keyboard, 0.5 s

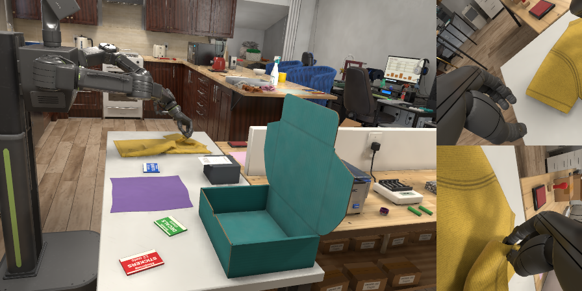R -119 466 1510, 15 85 -51, 84 16 52, 0, tips 10 48 97, 20 49 106, 1 51 106, -10 42 102, -24 44 92. L -264 401 1686, 1 100 -1, -93 0 -37, 28, tips 13 -19 105, 18 -59 105, 3 -60 105, -10 -60 102, -23 -62 92. Base. Camera 1302, 3 31 95, 100 -9 0

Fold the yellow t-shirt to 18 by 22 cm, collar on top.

R> d6 r24 s38 i9 e6 L> a31 f4 s19 e16 z2 thumb 0 1 0 index 0 -1 0 ring 0 -1 0 little 0 -1 0
